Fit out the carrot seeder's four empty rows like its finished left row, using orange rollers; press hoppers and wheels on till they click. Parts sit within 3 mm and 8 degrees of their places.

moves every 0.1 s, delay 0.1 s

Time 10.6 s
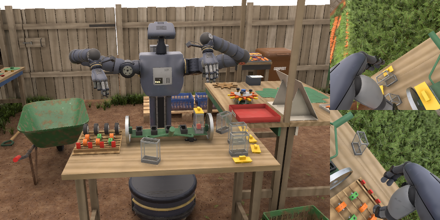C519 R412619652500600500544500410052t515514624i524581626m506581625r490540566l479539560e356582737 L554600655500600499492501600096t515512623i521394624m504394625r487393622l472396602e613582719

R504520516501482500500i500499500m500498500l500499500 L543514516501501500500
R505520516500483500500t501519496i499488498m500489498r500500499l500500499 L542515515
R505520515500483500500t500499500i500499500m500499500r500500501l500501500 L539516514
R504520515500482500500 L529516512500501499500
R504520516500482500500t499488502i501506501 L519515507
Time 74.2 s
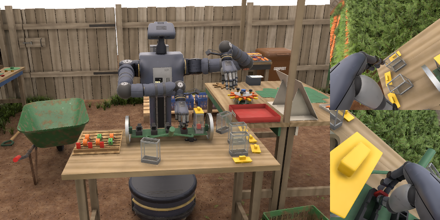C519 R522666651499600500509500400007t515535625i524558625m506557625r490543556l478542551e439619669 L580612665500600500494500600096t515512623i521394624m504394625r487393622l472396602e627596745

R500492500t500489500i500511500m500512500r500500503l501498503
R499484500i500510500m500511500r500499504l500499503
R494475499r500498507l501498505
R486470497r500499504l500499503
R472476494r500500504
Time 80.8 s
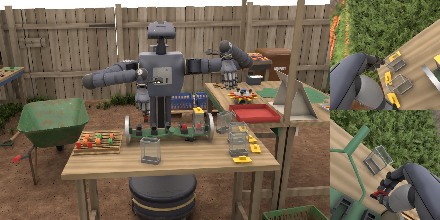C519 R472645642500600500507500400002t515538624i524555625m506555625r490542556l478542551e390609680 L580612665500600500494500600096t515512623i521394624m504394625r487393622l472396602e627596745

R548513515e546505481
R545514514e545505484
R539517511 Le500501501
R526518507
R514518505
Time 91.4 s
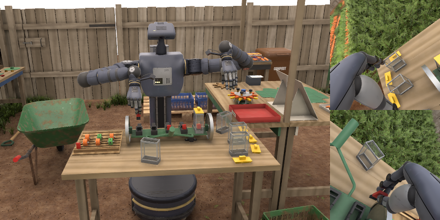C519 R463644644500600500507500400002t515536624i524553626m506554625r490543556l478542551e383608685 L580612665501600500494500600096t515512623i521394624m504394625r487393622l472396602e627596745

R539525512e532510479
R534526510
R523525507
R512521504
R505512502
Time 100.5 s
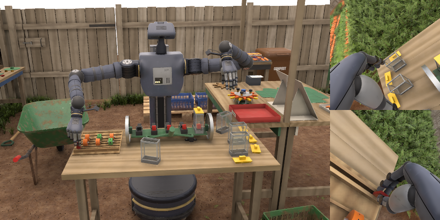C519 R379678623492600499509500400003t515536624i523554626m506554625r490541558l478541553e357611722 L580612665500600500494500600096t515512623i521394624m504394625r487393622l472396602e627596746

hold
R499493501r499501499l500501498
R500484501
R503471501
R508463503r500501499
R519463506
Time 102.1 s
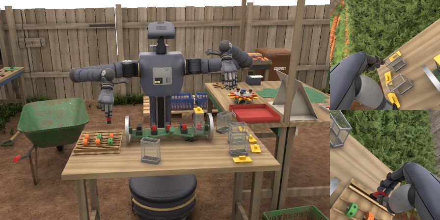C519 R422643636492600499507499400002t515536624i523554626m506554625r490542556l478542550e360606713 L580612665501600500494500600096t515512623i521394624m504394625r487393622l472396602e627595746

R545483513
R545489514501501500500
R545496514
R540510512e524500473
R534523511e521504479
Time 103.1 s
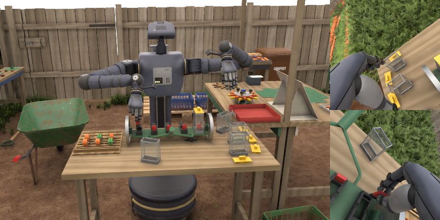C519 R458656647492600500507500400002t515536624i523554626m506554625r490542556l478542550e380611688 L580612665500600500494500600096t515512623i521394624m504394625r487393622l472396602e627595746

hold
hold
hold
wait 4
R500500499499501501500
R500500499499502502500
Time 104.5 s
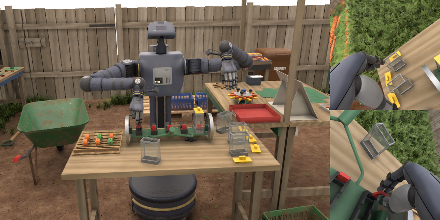C519 R458659647490599499504500400002t514537624i523554626m506555625r490543556l478542550e382614687 L580612665500600500494500600096t515512623i521394624m504394625r487393622l472396602e627595746

R500505500
R500506500
R500506500
R500505500
R500505500
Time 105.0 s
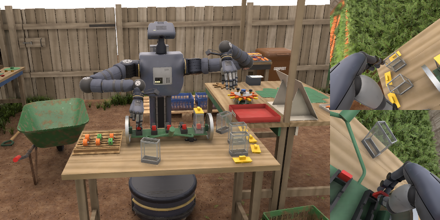C519 R458662647490599499504500400002t515537624i523553626m506555625r490543556l478542550e382615687 L580612665500600500494500600096t515512623i521394624m504394625r487393622l472396602e627595746

R500506500
R500506500
R500505500
R500505500
R500504500
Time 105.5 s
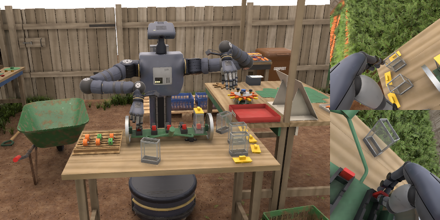C519 R458666647490599499504500400002t515537624i523554626m506555625r490543556l478542550e382617687 L580612665500600500494500600096t515512623i521394624m504394625r487393622l472396602e627595746

R500502500
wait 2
Rt501506498i499496499m500497499
R500500500t501500500i500500501m500499500
Rt500499500i500502500m500502500
Rt500497500i500503499m500503500
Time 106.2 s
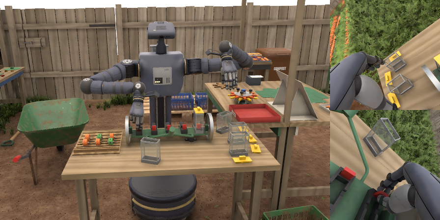C519 R458666647490599499504500400004t514536624i523554626m506555625r490543556l478542550e382617687 L580612665500600500494500600096t515512623i521394624m504394625r487393622l472396602e627595746

R499500501t500497500i500504499m500504500e499496500
R499498503t500492500i500511500m500509500r500499502l500499501
R500492503t500485500i500517500m500516500r500500504l501498505
R500484501t500486500i500516500m500516500r500499504l500499504
R498474500500498500500r500497504l501499506
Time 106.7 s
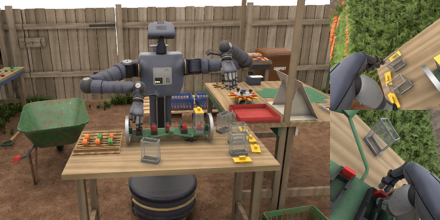C519 R458664648490599499504500400030t514524624i523569626m506569625r490542559l478540553e382615687 L580612665500600500494500600096t515512623i521394624m504394625r487393622l472396602e627595746

R496468501500495499500r500498504
R492470503500491499500r500499505l501499504
R488476504500487499500t501500500l500500502
R485482504500485499500l500500501
R484485504501484499500r500500501
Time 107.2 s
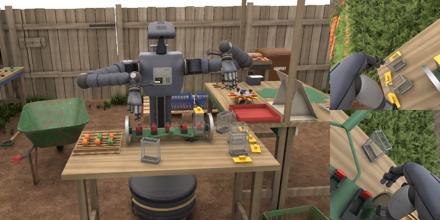C519 R455650649491600498517499402043t514518624i523575625m506576625r490540565l479539559e376609692 L580612665500600500494500600096t515512623i521394624m504394625r487393622l472396602e627595746

R483488504501483499500
R482490504501483499500
R481494505501483499500
R480497506500483499500
R479500506500483499500
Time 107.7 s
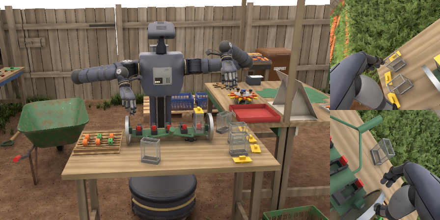C519 R446644651494600497547500412043t515518624i523575625m506576625r490540566l479540559e364607707 L580612665500600500494500600096t515512623i521394624m504394625r487393622l472396602e627595746

R478500506501483499500
R478500505501483499500
R479500505501483499500
R479502505501483500500
R480504505501483500500
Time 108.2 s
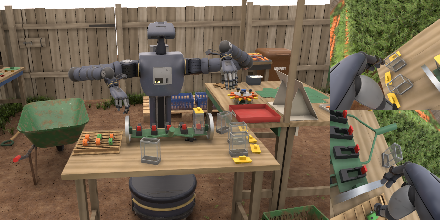C519 R434644654497600496573500431043t515518624i523575625m506576625r490540566l479540559e356606722 L580612665500600500494500600096t515512623i521394624m504394625r487393622l472396602e627595746

R481508505501483500500
R482511505501483499500
R483513504501483499500
R485515503501483500500
R488516503501483500500
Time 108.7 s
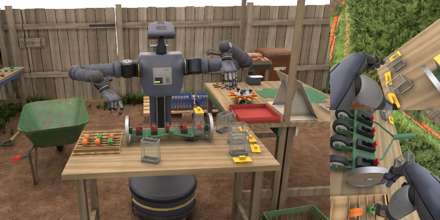C519 R424648657499600497591499458043t515518624i523575625m506576625r490540566l479540559e354606729 L580612665500600500494500600096t515512623i521394624m504394625r487393622l472396602e627595746

R490517503501483500500
R491518502501483500500
R492519502501483500500
R494521502501484500500
R495523501501486500500
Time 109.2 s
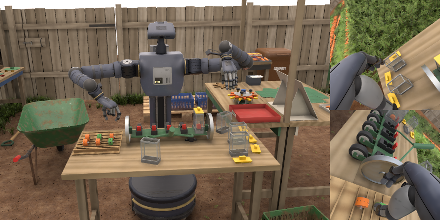C519 R419658659500600499599499489043t515518624i523575625m506576625r490540566l479540559e355608726 L580612665500600500494500600096t515512623i521394624m504394625r487393622l472396602e627595746

R496523501500489501500e503503491
R497519500500493501500e502501494
R498510500
hold
R500500500500500500500
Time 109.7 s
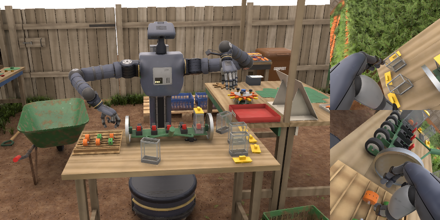C519 R417668659500600500600500506043t515518624i523575625m506576625r490540566l479540559e356610723 L580612665500600500494500600096t515512623i521394624m504394625r487393622l472396602e627596746

hold
R501502500t500504500i500496500m500496500
R502512499i500495500m500495500
R502522499t500504500i500495500m500495500
R501526499t500504500i500495500m500495500
R500523499i500495500m500495500
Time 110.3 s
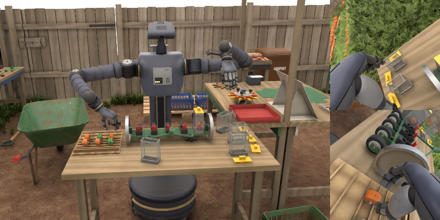C519 R417673659500600500600500506034t515522624i523571625m506571625r490540566l479540559e357611721 L580612665500600500494500600096t515512623i521394624m504394625r487393622l472396602e627595746

R500515500t500503500i500495500m500495500
R500508501t500503500i500495500m500495500
Rt500503500i500495500m500495500
R500501500t500504500i500494500m500495500
Rt500504500i500494500m500495500
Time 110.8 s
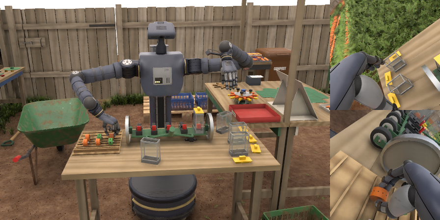C519 R417681658500600500600500506022t515526624i523563626m506564625r490540566l479540559e358613720 L580612665500600500494500600096t515512623i521394624m504394625r487393622l472396602e627595746

Rt500499500i500499500m500497500
Rt500506499i500497499m500498499
Rt501513496i499495497m499496497r500500497l500500498
Rt501519495i499492497m499493497l501500497
Rt501517495r500500497
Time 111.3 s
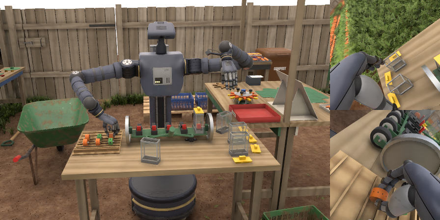C519 R417681658500600500600500506018t515528624i524560625m506561625r490540564l478540558e358613720 L580612665500600500494500600096t515512623i521394624m504394625r487393622l472396602e627595746

Ri499491497m500492497r500500497l501501498
Rr500500497l500500498
Rr500500497l500500498
hold
R500495500r500501497l500501498
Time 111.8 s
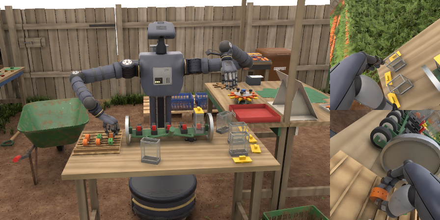C519 R417681658500600500600500506017t515528624i524560625m506561625r490540560l479540554e358613720 L580612665500600500494500600096t515512623i521394624m504394625r487393622l472396602e627595746

R500488500
R502475500
R504462500t502517495r500501498l500501498
R508454500
R513450500
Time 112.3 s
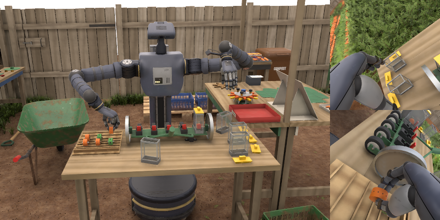C519 R418668658500600500600500506017t515528624i524560625m506561625r490541557l478541552e357611721 L579612665500600500494500600096t515512623i521394624m504394625r487393622l472396602e627595746

R519451500i498491497r499502499e503490490
R525453501
R531458501
R537466501
R543476500
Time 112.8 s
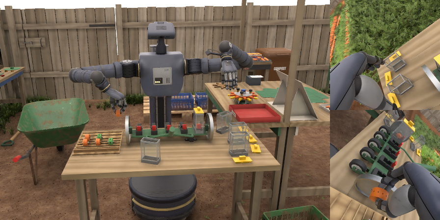C519 R432643659500600500600500506017t515528624i524560625m506561625r490543556l478542551e359607716 L580612665500600500494500600096t515512623i521394624m504394625r487393622l472396602e627596746

R548487500
R551497500e520496468
R553502501
R553504501
R553505501
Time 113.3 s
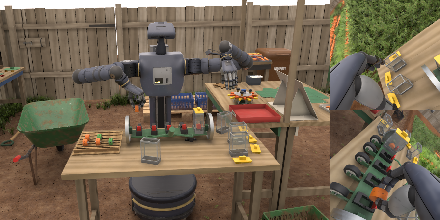C519 R462639659499600500600501506017t515528624i524560625m506561625r490543556l478542551e373605695 L580612665501600500494500600096t515512623i521394624m504394625r487393622l472396602e627596746

R553505500
R554505500e536497469
R554505501e537496472
R553505501e540498474
R553505500e541499477
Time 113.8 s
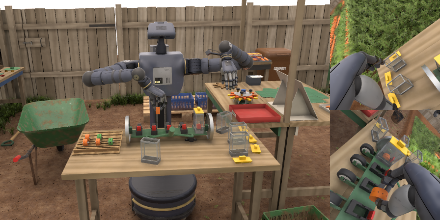C519 R488642659499600501600500506017t515528624i524560625m506561625r490543556l478542551e389605681 L580612665501600500494500600096t515512623i521394624m504394625r487393622l472396602e627595746

R553505501e545499479
R552506501e545500482
R549509501e543502486
R540517501e535506491
R526528500e524511495
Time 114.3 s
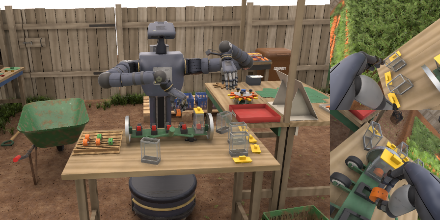C519 R518648659499600500600501506017t515528624i524560625m506561625r490543556l478542551e417605669 L580612665500600500494500600096t515512623i521394624m504394625r487393622l472396602e627596746

R513533499
R504531500
R500523500
R499510500
hold
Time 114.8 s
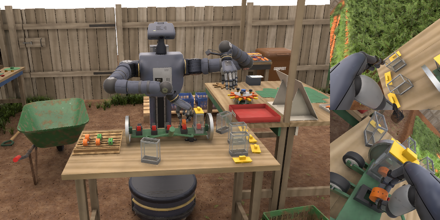C519 R522661659500600500600500506017t515528624i524560625m506561625r490543556l478542551e420612669 L579612665500600500494500600096t515512623i521394624m504394625r487393622l472396602e627596745

hold
hold
R499500500500502499500
R500501500
R500503500500501500500
R500504500
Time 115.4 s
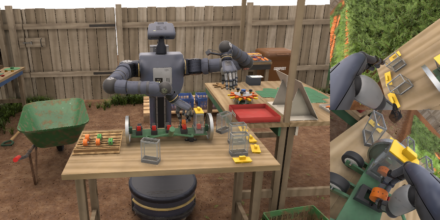C519 R522661658501600500600499505017t515528624i524560625m506561625r490543556l478542551e420612669 L580612665500600500494500600096t515512623i521394624m504394625r487393622l472396602e627596745

R500504500
R500504501
R500505501
R500505500
R500504500
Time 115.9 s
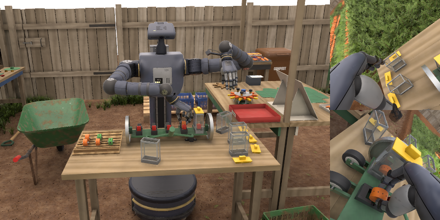C519 R522664659500600500600500504017t515528624i524560625m506561625r490543556l478542551e420614669 L580612665500600500494500600096t515512623i521394624m504394625r487393622l472396602e627596745

R500504500
R499505500
R499505500
R500505500
R500505500
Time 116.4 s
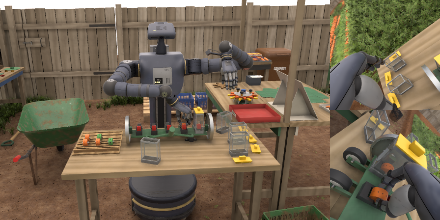C519 R522666659501600500600499504017t515528624i524560625m506561625r490543556l478542551e420615669 L580612665500600500494500600096t515512623i521394624m504394625r487393622l472396602e627596745

R500504500
R500503500
hold
hold
Rt502513497i499493498m500494497
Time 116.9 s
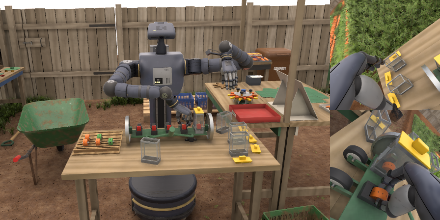C519 R522668659501600500600499504017t515528624i524560625m506561625r490543556l478542551e420616669 L580612665500600500494500600096t515512623i521394624m504394625r487393622l472396602e627596745

R500500500t501504499i500498499m500498499
Rt500499500i500501500m500501500
R499500500t500498500i500502500m500502500
R498500500t500497500i500503500m500503500
R497498500t500496500i500504500m500504500
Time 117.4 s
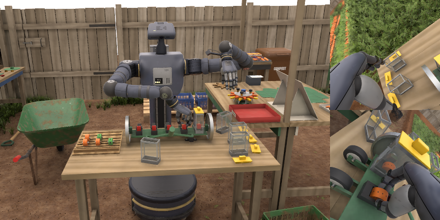C519 R522668659500600500600500504020t516526624i524562625m507562625r490543556l478542551e420616669 L580612665500600500494500600096t515512623i521394624m504394625r487393622l472396602e627596745

R498492500t500490500i500513500m500513500r500498504l501498502
R499483500t500493500r500499504l501497503
R500470500r500498507l500499504e500481498
R500459500r500500504l500499503
R495456500r500500504
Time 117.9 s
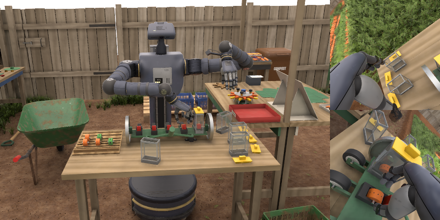C519 R521661658501600500600499504042t516518624i524575625m507575625r490541560l478539554e419612669 L580612665500600500494500600096t515512623i521394624m504394625r487393622l472396602e627596745

R488461499r500500502l501500502
R474474496r500500502l501500502
R462486494r500500502
R454495493l500500502e461500512
R450500492r500499501e457501516
